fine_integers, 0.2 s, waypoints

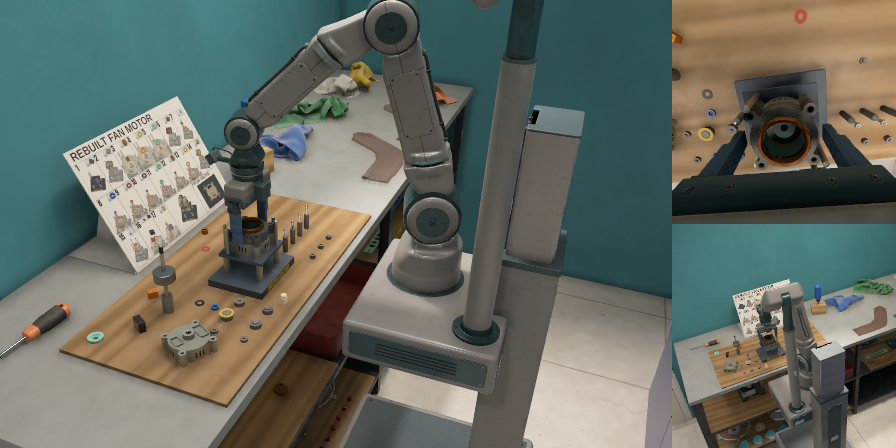R 427 97 128, -1 0 -100, -6 -100 0, 92. Base. Camera -165 1176 827, 30 -82 -49, -93 -36 2
42707,9654,12800,31391,-979,-133,9165,0,0,0

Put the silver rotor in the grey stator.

42810,9653,14091,31426,-977,-121,9165,-4,1,-5
